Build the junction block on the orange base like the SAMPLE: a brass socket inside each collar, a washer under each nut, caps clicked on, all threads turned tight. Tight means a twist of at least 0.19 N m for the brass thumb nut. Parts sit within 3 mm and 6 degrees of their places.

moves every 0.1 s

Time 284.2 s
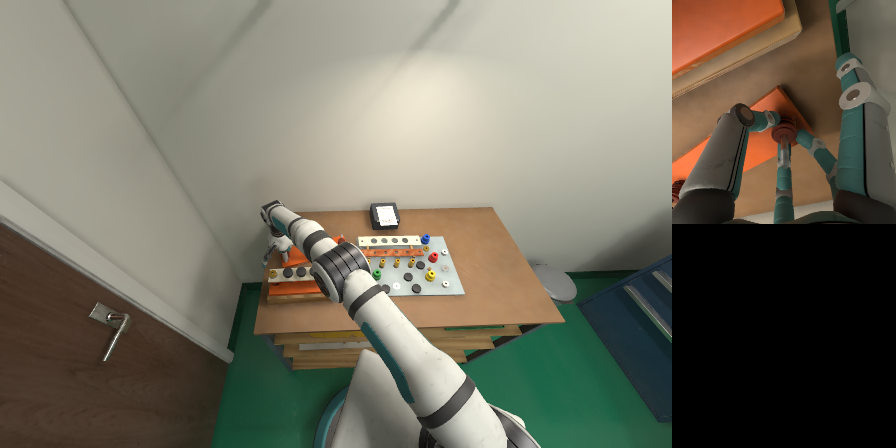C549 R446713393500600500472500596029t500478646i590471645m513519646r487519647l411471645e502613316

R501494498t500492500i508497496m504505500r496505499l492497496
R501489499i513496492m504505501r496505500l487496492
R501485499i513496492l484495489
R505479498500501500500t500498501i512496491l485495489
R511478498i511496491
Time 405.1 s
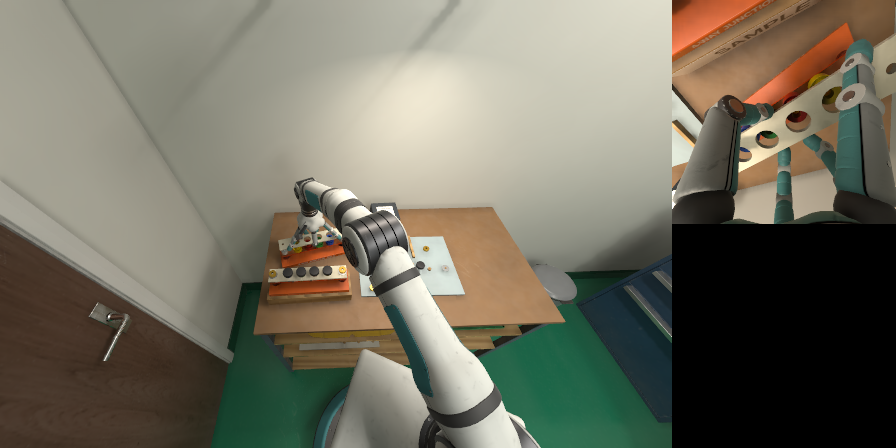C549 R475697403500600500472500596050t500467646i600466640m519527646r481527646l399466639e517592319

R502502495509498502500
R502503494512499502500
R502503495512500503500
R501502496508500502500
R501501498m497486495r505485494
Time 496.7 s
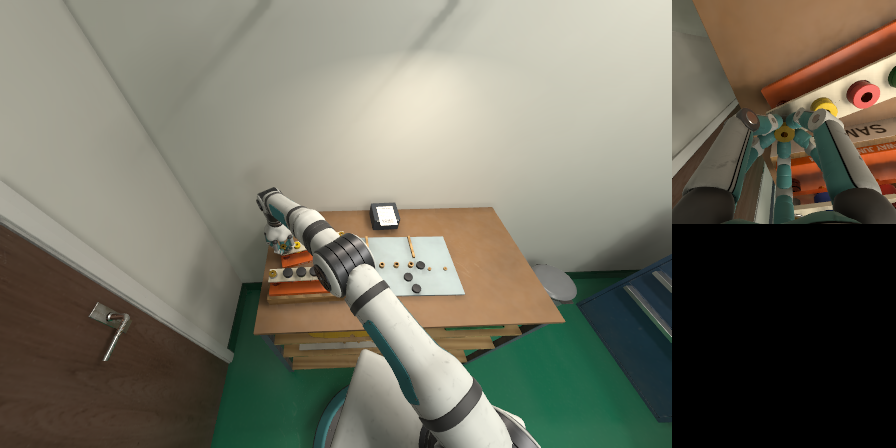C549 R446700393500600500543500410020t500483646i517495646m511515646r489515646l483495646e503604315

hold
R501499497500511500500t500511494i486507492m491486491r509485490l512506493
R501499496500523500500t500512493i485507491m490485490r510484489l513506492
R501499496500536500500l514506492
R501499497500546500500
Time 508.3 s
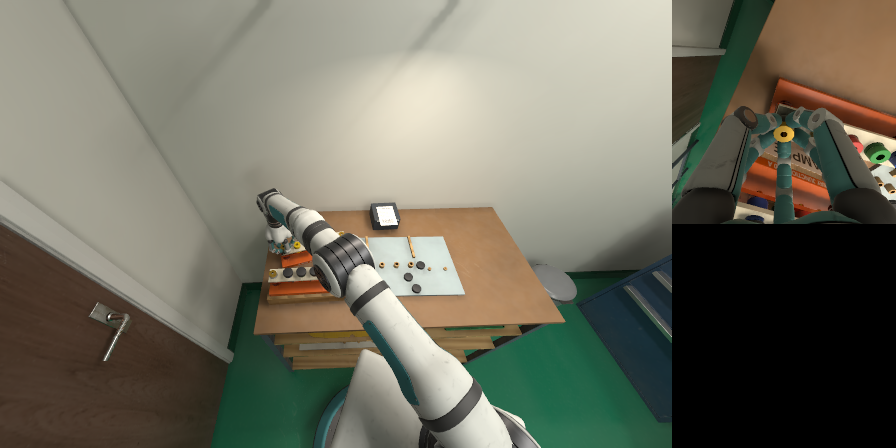C549 R446701393500600500591500458020t500482646i517494646m510515646r490514645l482496646e503604314

R501498498500537500500
R501498498500517500500
Rt500510495i487506492m493488493r508489493l515501492
Rt500508496i489506494m495491495r506492495l512500494
hold
hold
Rl512502493
R501497498
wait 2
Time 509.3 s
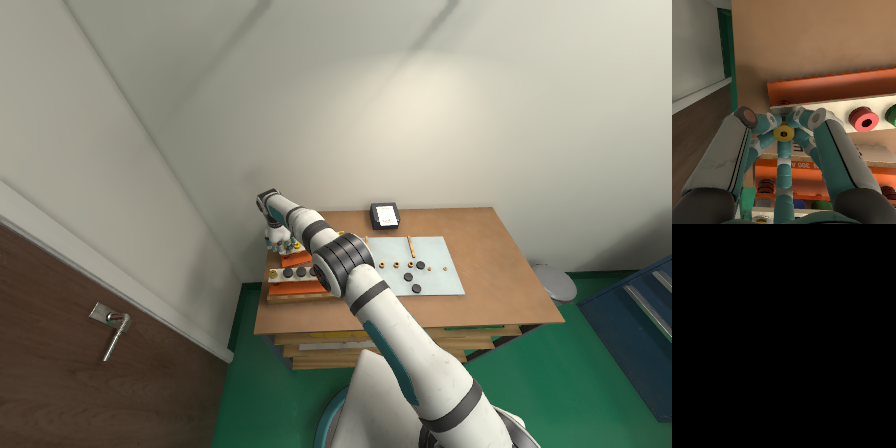C549 R446700393500600500572500430020t500482646i517494647m511515646r490515646l482495646e503603314

R501497498500498501500t500506497i492504496m496493496r505494496l509501496
R501498498500495501500t500502499i498501499m499498499r501498499l503500499
R501498498500487500500t500499500i501500500m501500500r500501500l499500500
R501498498500478500500m501500500r500501500
R501498499500466500500t500499500m501500500r500501500
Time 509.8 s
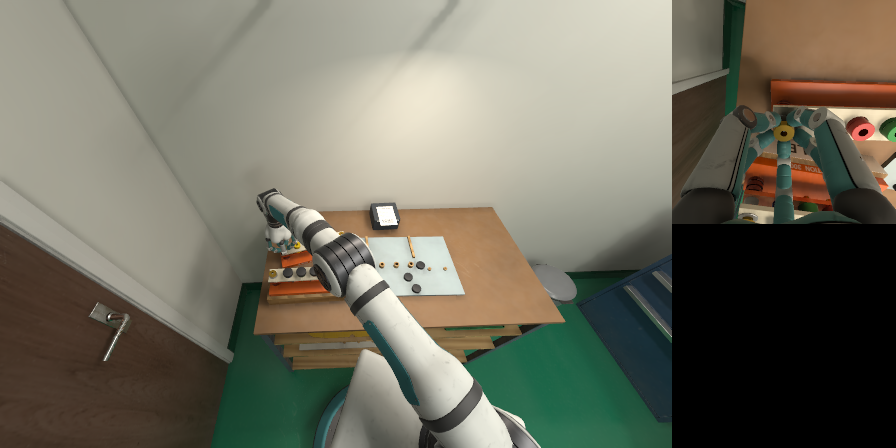C549 R446700393500600500581500441023t500480646i519493647m511516647r489515646l481495647e503603314

R501498499500455500500i500500499m501501500l499500500
R501499498500450500500t500497500i503498500m502503500r498503500l497499500
R501499498501449500500i504498499r498503499l496499499
R501499498501449500500i504498500l497499500
R501498498500449500500t500499500i503500500m501502500r499502500l498499500
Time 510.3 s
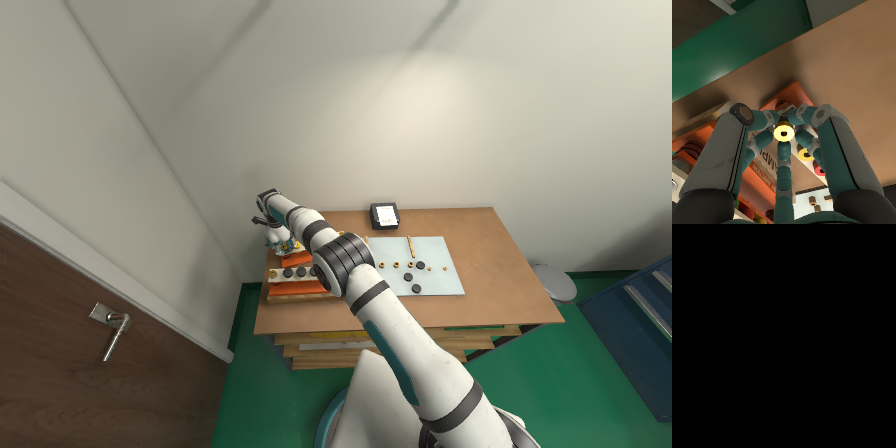C549 R446700393500600501594500533030t500477647i522492646m514519647r487518645l478494646e503603314

R501498498500448500500t500499500r499501501
R501499499500448500500t500499500m501501500r499501501
R501499499500449500500
R501499498500449500500
R501498498500449500500
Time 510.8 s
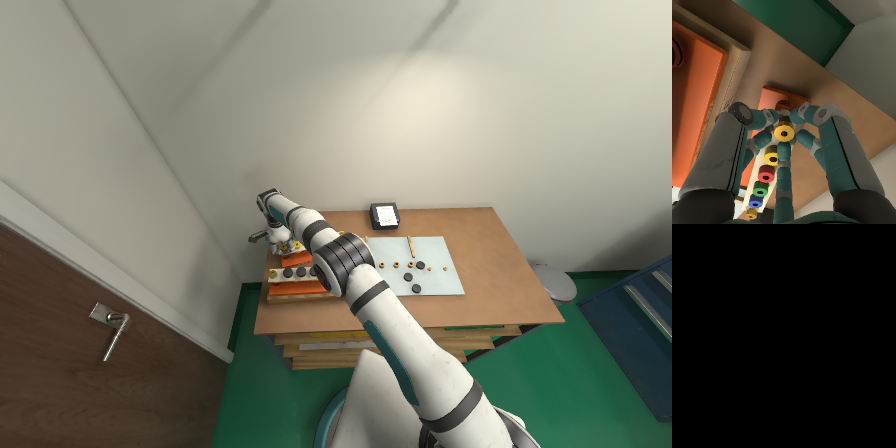C549 R446700393500600500525500597033t500476647i524492646m514520647r486520646l477493646e503603314

R501498498500449500500
R501498498500449500500
R501498498500449500500
R500499499500448500500
R500499499500448500500
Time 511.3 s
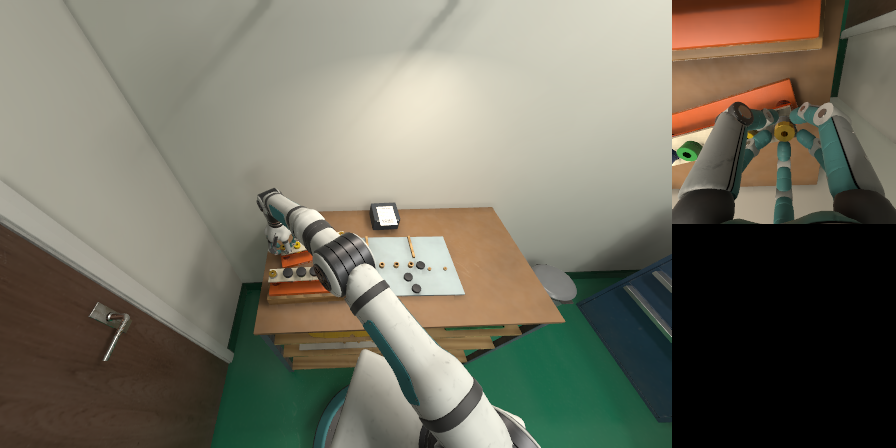C549 R446700393500600500442500581033t500476647i524492646m515520647r486520646l477493646e503604315

R501499498501449500500
R501499498501449500500
R501498498500449500500
R501498498500449500500
R501498498500449500500
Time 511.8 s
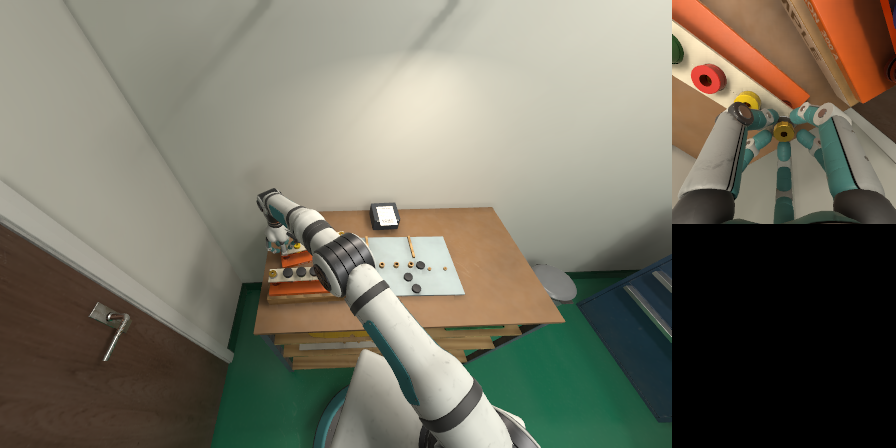C549 R446700393500600500401500488033t500476647i524492646m515520647r486520646l477493646e503603314

R501498498500449500500
R501499499500448500500
R501499499501448500500
R501499498501449500500
R501498498500449500500
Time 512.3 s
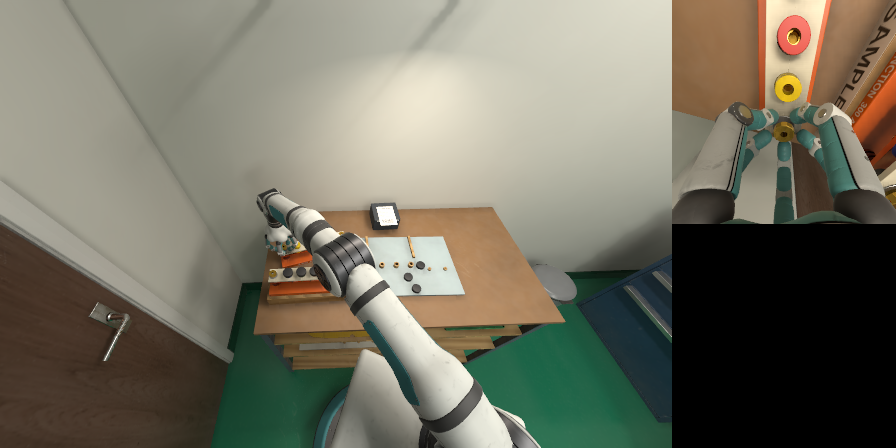C549 R446700393500600500454500411033t500476647i524492646m515520647r486520646l477493646e503603314

R501498498500449500500
R501499498500449500500
R500499498500449500500
R500499499500462500500
R501498499500483500500
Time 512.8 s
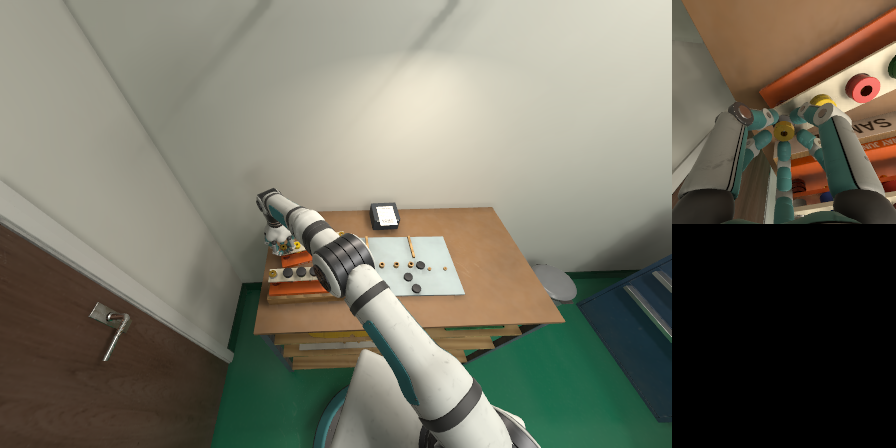C549 R446700393500600500541500409033t500476647i524492646m515520647r486520646l477493646e503604315

hold
hold
R501499498
R501499498501501500500t500504500i497501500m498497500r502497500l503500500
R501500497501502500500t500505500i496501500m497496500l504501500
R500499497500505501500t500505500i495501500m497496500r502496500
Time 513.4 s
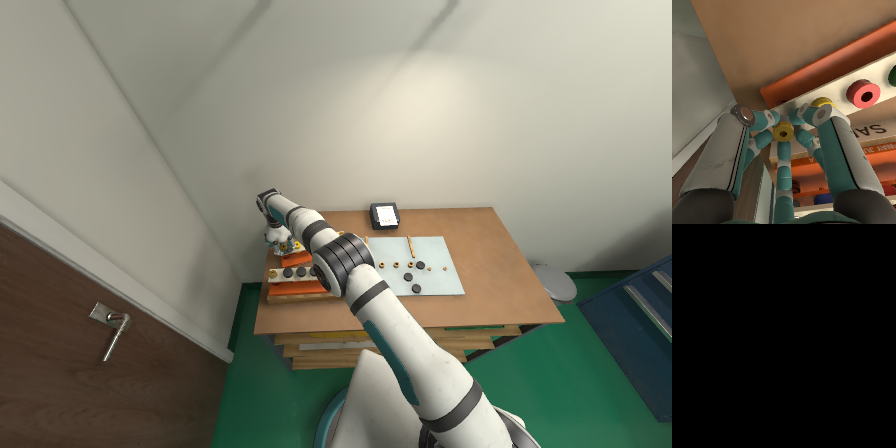C549 R446700393500600500543500410028t500479647i522493647m513518647r487518646l479493646e503603314

R500498498500509501500t500505500i495502500m497496500r503496500l504501500
R501498499500516500500t500500499i495502500m497496500r503496500l504501500
R501499498500524500500t500499499i500500499m499499499l504501500
R501499498500536500500t500505498i495502497m497496497r502496498l504501498
R501499498500546500500t500511496i489505494m493491494r506491494l510503494
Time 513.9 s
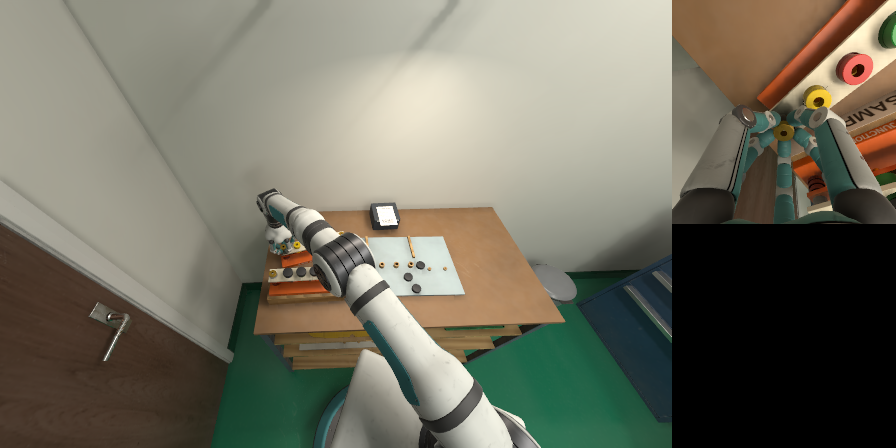C549 R446700393500600500504500400022t500480646i519493647m511515647r490515647l482494647e503603315

R501499499500550500500t500514493i483506490m489486490r509487490l515505490
R501498498500550500500t500514493i482506490m489485490r510485490l517505490
R501498498500550500500r509485490l516505491
R501498498500551500500i483504491
R501498498500551500500
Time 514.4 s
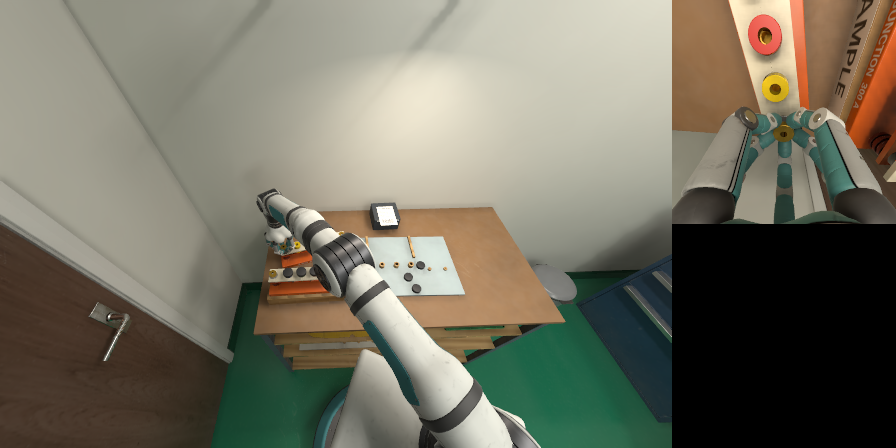C549 R446701393500600500421500439019t500482646i517495646m510514646r491515646l483495646e503603314

R501498498500551500500
R501498498500551500500
R502498498500551500500
R502498498500551500500
R501498498500550500500
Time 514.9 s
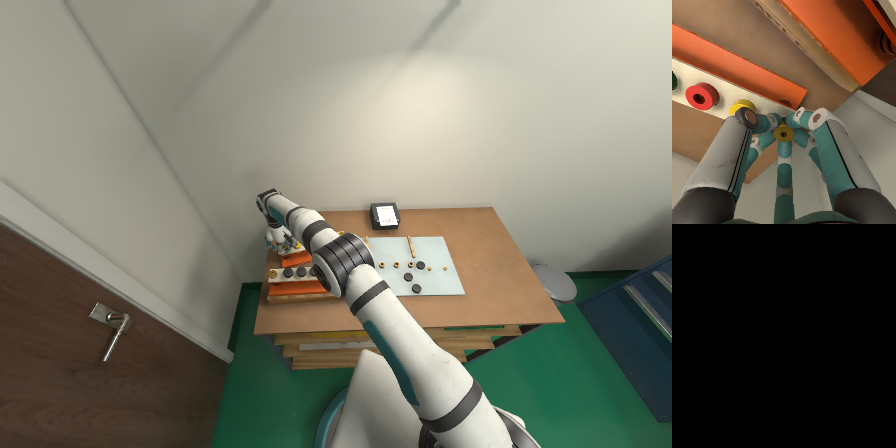C549 R446701393500600500402500521019t500482646i517494646m510514646r490515646l482495646e503604314

R501498498500550500500
R501498498500551501500
R501498498500551501500
R501498497500551500500
R501498497500551500500t500514492m489486490r508485490
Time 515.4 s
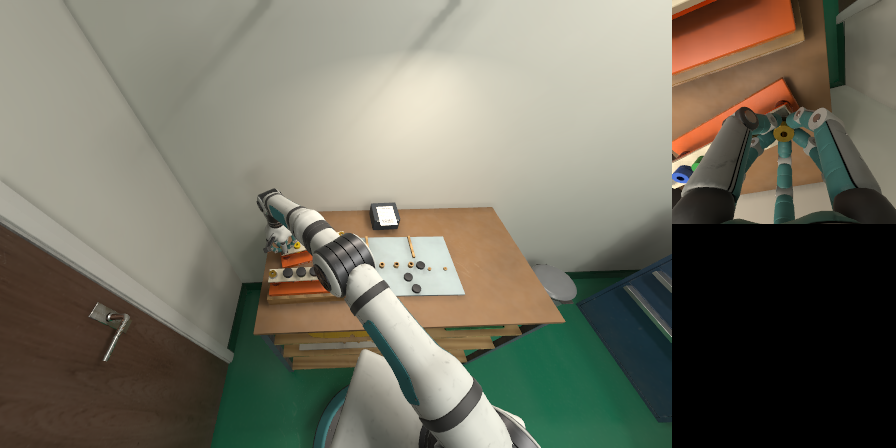C549 R446701393500600500470500595019t500482646i517494646m510514646r491515646l483495646e503604314

R501498498500551500500
R501498498500551500500
R501498498500550500500
R501498498500550500500
R501498498500551500500
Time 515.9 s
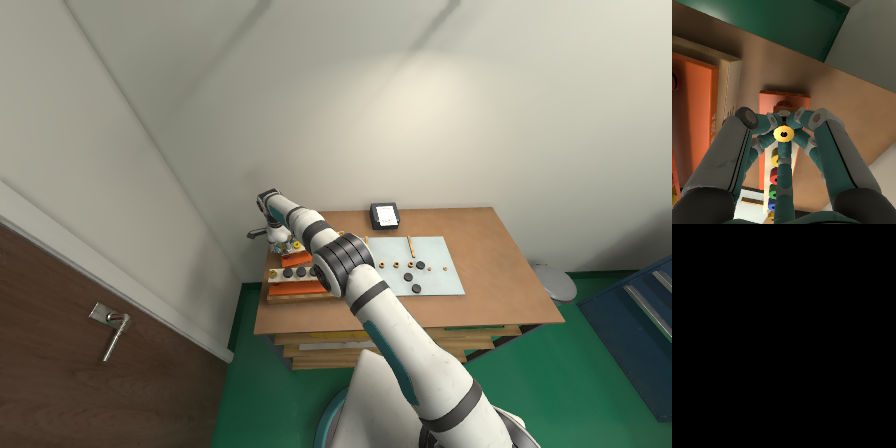C549 R446701393500600500561500579019t500482646i517495646m510514646r490515646l483495646e503604314

R501498498501551500500
R501498498501551500500
R501498498500551500500
R501498498500551500500
R501498498500551500500
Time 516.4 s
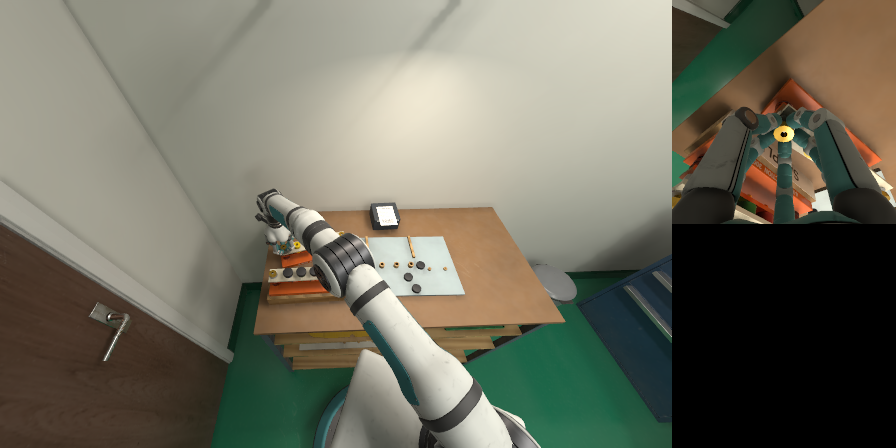C549 R446701393500600500600500495019t500482646i517495646m510514646r490515646l483495646e503604314

R501498498500550500500
R501498498500550500500r507484490l515505491
R501498498500538500500
R501498498500517500500
hold
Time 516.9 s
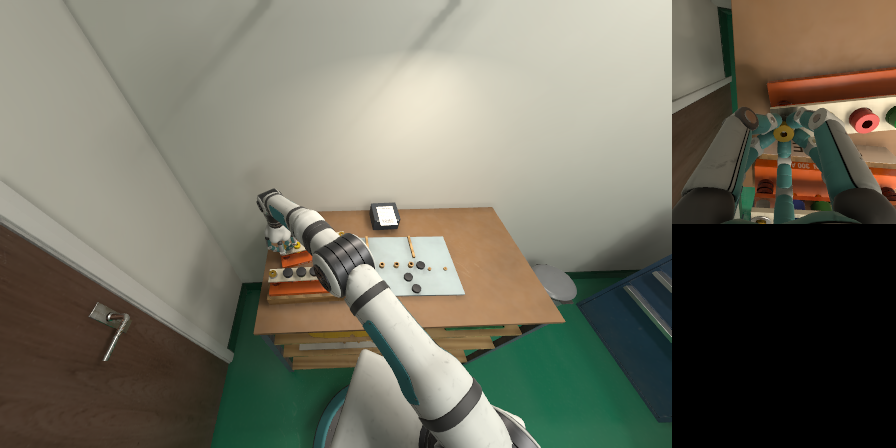C549 R446701393500600500571500430019t500482646i517495646m510514646r490515646l483495646e503604314

hold
R501498498501498500500t500511495i488502494m493490494r505489494l511504495
R501498498501495500500t500503498i496501498m498497498r502497498l503501498
R501497498500488500500t500499500i501500500m501500500r500501500l499500500
R501497498500479500500m501500500
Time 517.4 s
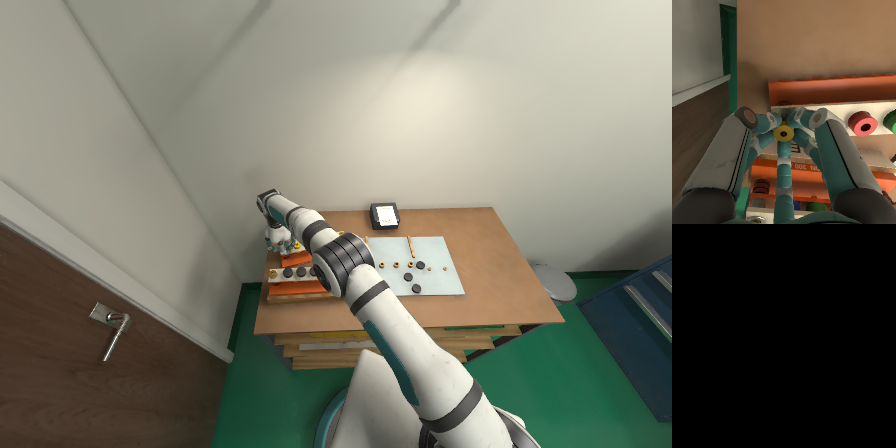C549 R446701393500600500578500437022t500481647i519495647m510515647r489515646l481494646e503603314

R501498498500465500500t500499500m501500500r500501500
R501498498500454500500i500499499m501500499l500500499
R501498498500450500500t500497499i503498499m502502499r498503499l497499499
R501498498500449500500t500496499i504498499m503504499
R501499498500449500500i504498500m502503500r498503500l497499500
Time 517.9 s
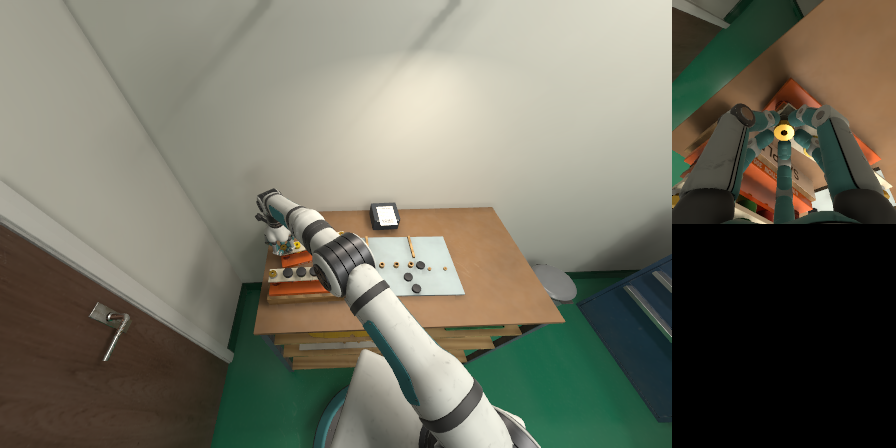C549 R446700393500600500599500514028t500477646i521493646m513518646r488518646l479493645e503603314

R501499498500449500500i502499501m502502501r498502501
R501499499500449500500m501501501l499499501
R501498499500448500500t500500501l499499501
R501498498500448500500
R500498498500449500500
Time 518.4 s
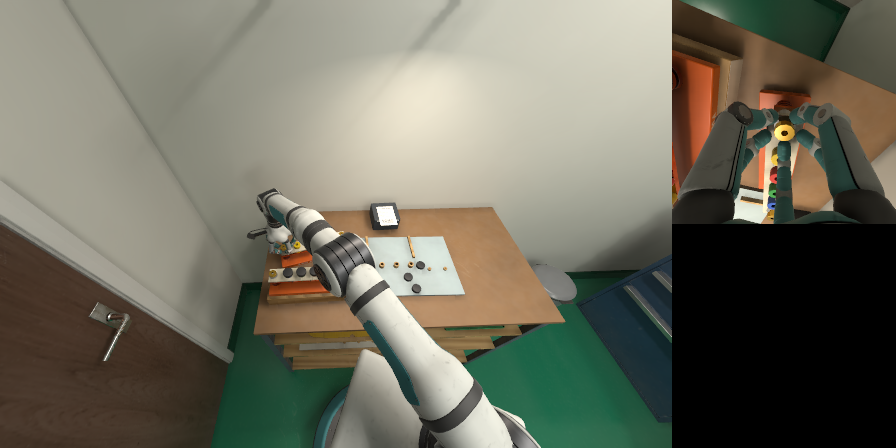C549 R446700393500600500544500590033t500475647i524492647m514520647r486520646l477492646e503603314

R500499498500449500500
R501499498500449500500
R501499499500449500500
R501498499500449500500
R501498498500449500500
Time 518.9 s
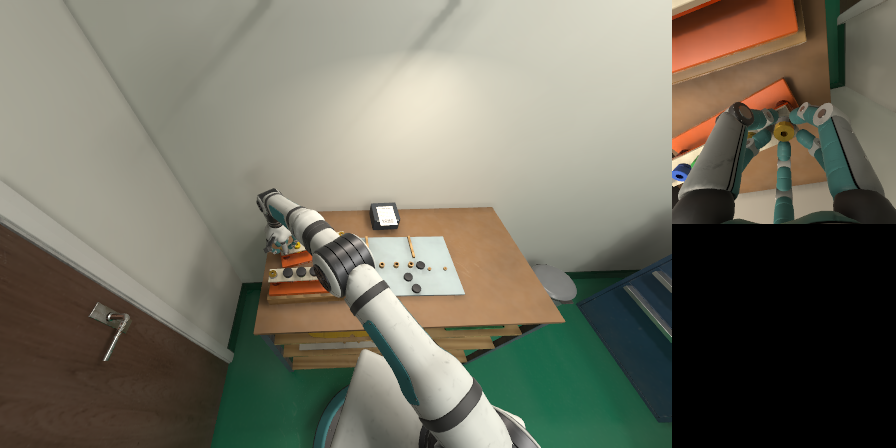C549 R446700393500600500459500591033t500475647i524492647m514520647r486520646l477492646e503604315

R501498498500449500500
R501499498501448500500
R501499498501448500500
R501498498500449500500
R501499498500449500500
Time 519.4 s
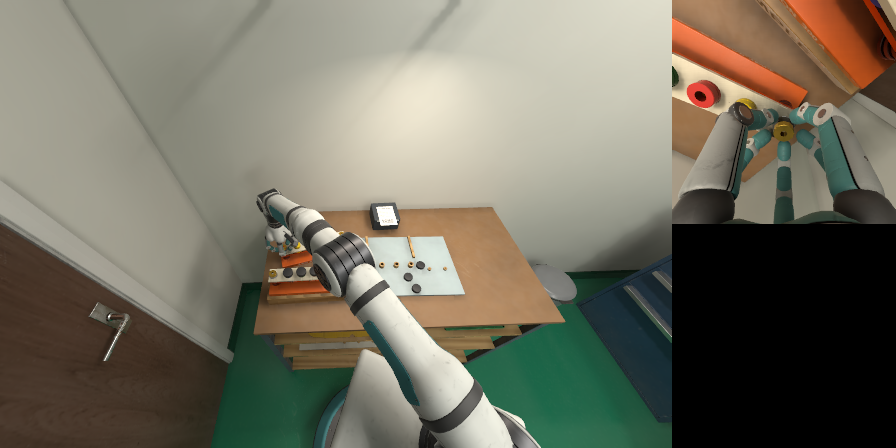C549 R446700393500600500401500517033t500475647i524492647m514520647r486520646l477492646e503603314

R501499499500449500500
R501498498500449500500
R501498498500449500500
R500498498501449500500
R501499499501449500500
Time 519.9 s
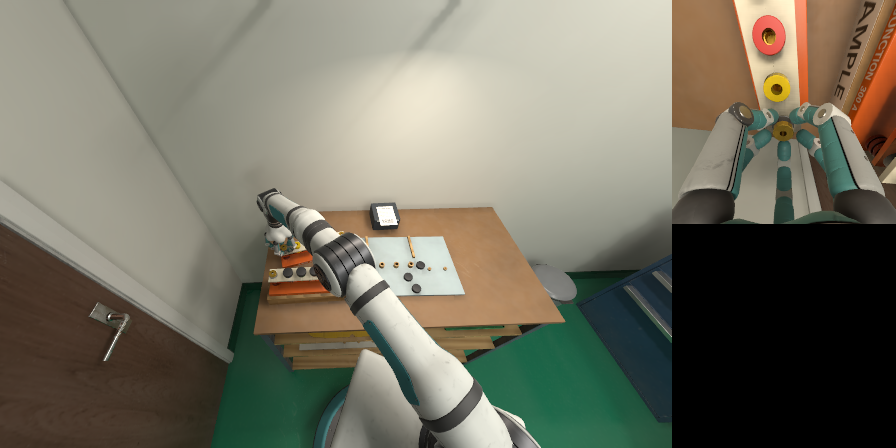C549 R446700393500600500437500422033t500475647i524492647m514520647r486520646l477492646e503603314

R501499499500448500500
R501499498500448500500
R501498498500449500500
R501498498500449500500
R501499498500462500500
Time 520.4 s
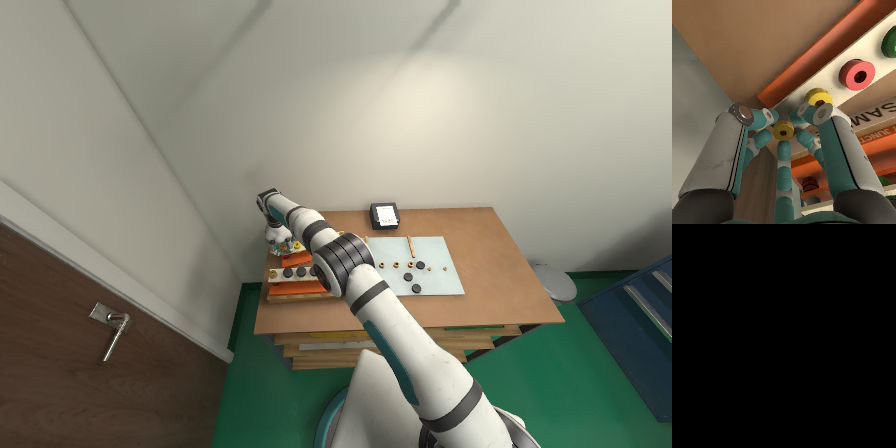C549 R446700393500600500530500404033t500475647i524492647m514520647r486520646l477492646e503604315

R501499498501483500500
hold
hold
Rt500501500
R500499499500501500500t500505500i497501500m498497500r502497500l503501500
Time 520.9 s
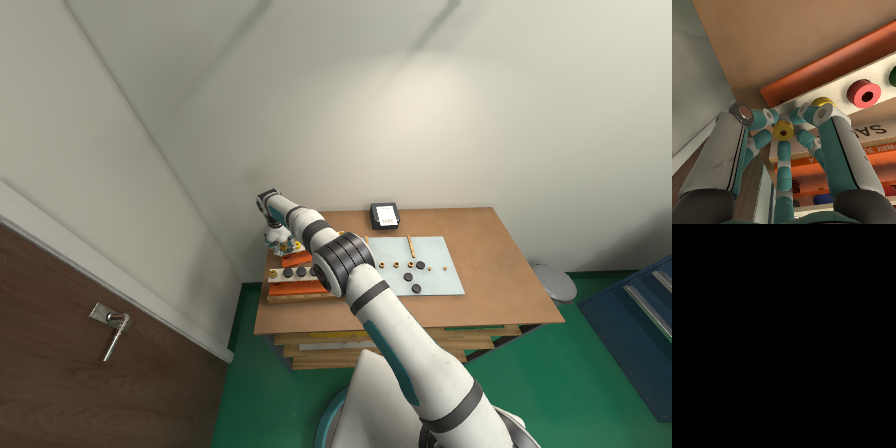C549 R446700393500600501544500410032t500476647i524492647m514520647r486520646l477492646e503603314

R500500499500503500500t500506500i495502500m497496500r502496500l504502500
R501500498500506500500t500506500m497496500r503496500l504502500
R501499498500509500500t500505500i495502500m497496500r503496500l505502500
R501498498500516500500t500501499i495501500m497496500r503496500l505501500
R501499498500524500500t500506497i494502497m496495497r503495497l505502497
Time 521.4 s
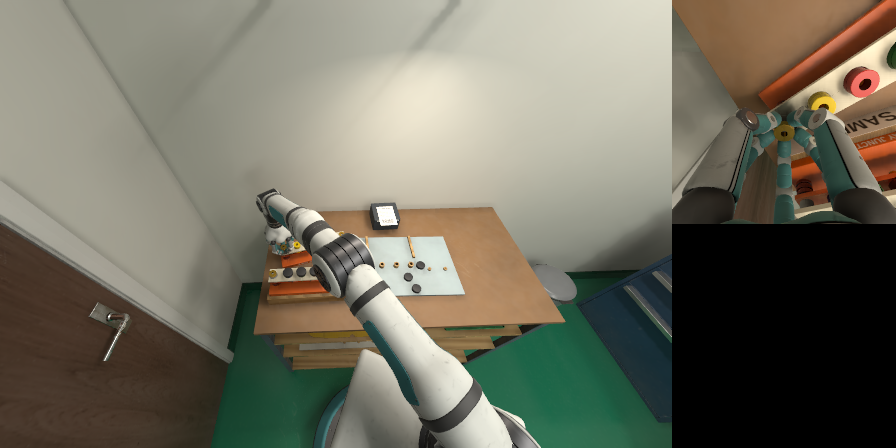C549 R446701393500600500524500403022t500480648i519494648m511515648r489516647l482494647e503604314

R501499498500535501500t500511494i488504492m492489492r507489492l511503493
R501499498500545501500t500515492i483506489m489485489r510485489l516505490
R501498498500550500500m490486490
R501498498500551500500m490487490r509486491
R501498498500550500500
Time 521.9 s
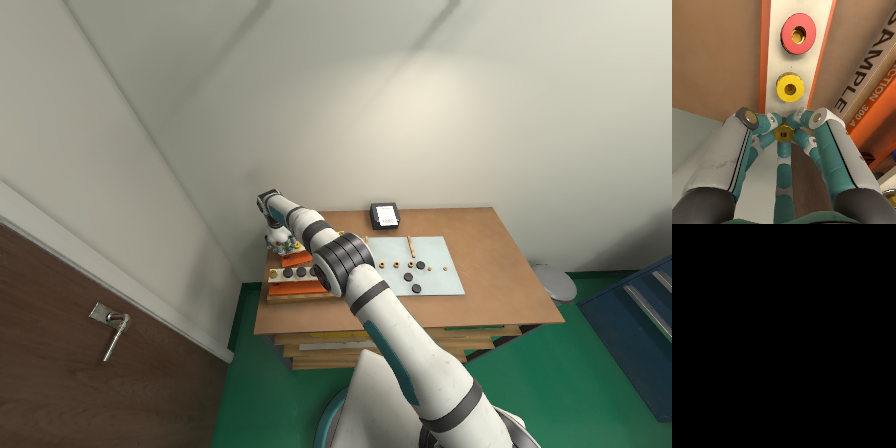C549 R446701393500600500441500419020t500482647i517495646m510514646r490515646l483494646e503603314

R501497498500550500500
R501498498500551500500
R501498498500551500500
R501497498500551500500
R501498498500551500500
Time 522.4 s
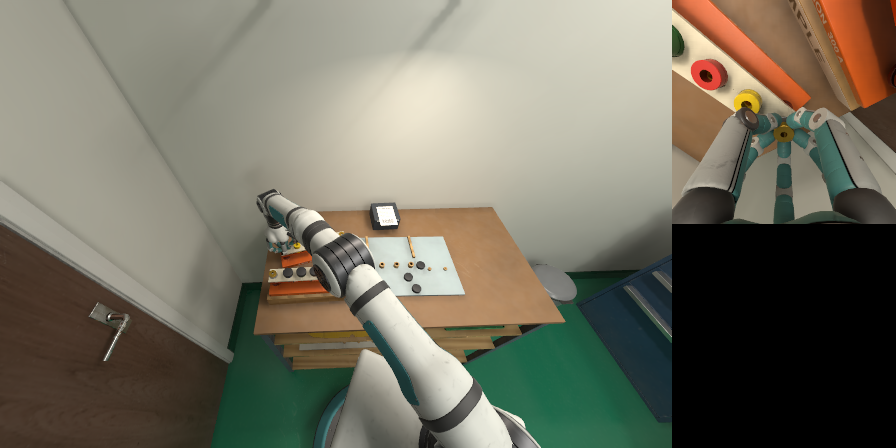C549 R446701393500600500400500502020t500482647i517495646m510514646r490515646l483494646e503604314

R501498498500551500500
R501497498500550501500
R501498498500550501500i484503491m491486491r509486490
R501498498500551500500
R501497498500551500500
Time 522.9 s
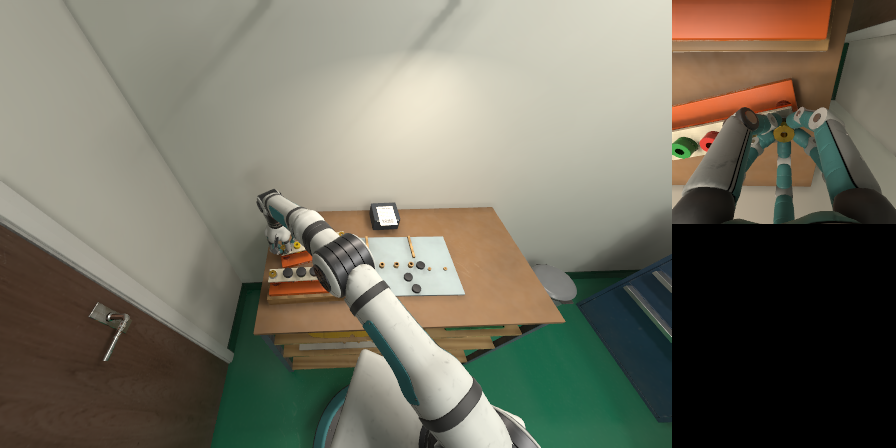C549 R446701393500600500437500577020t500482647i517494646m511514646r490515646l483495646e503604314

R501498498500551500500
R501498498500551500500
R501497498500551500500
R501498498500551501500
R501498498501550501500
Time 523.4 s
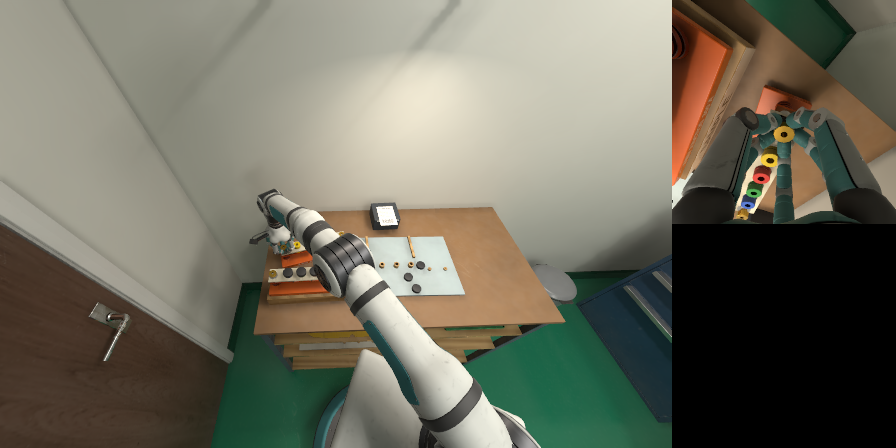C549 R446701393500600500537500593020t500482647i517494646m511514646r490515646l483495646e503604314

R501497498500550500500
R501498498500551500500
R501498498500551500500
R501497498500551500500
R501498498500551500500m489487491r508485491l514504492
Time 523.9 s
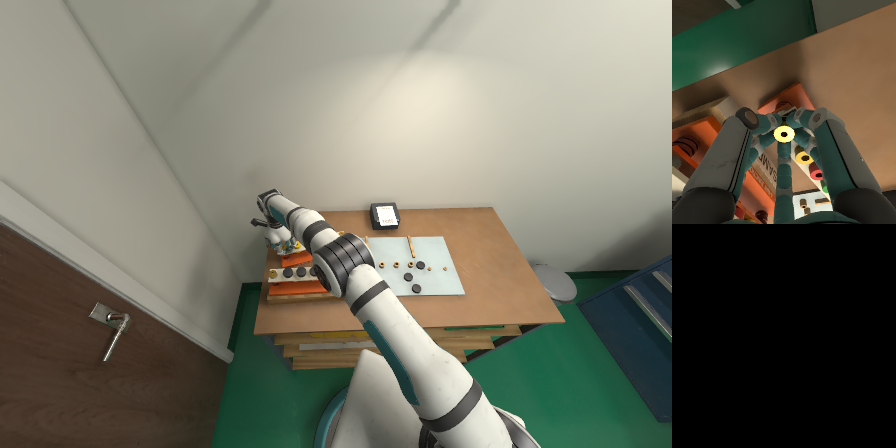C549 R446701393500600500597500523020t500482647i518494646m511514646r490515646l483495646e503604314

R501498498500550500500
R501497498500550500500
R501498498500551500500
R501498498500551500500
R501497498500537500500
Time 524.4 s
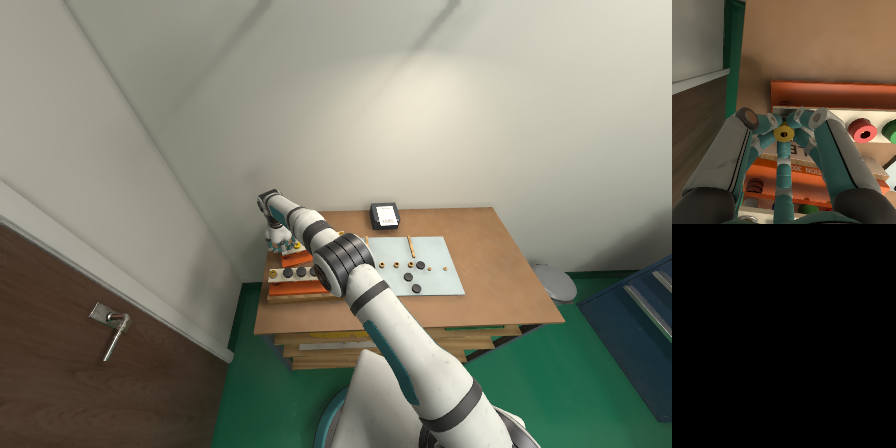C549 R446701393499600500577500436020t500482647i518494646m511514646r489514646l483495646e503604314

R501498498500517499500
hold
hold
Rt500513493i485504491m490488491r508487491l513504492
R501497498501498500500t500506497i492502496m495494496r504493496l506502497
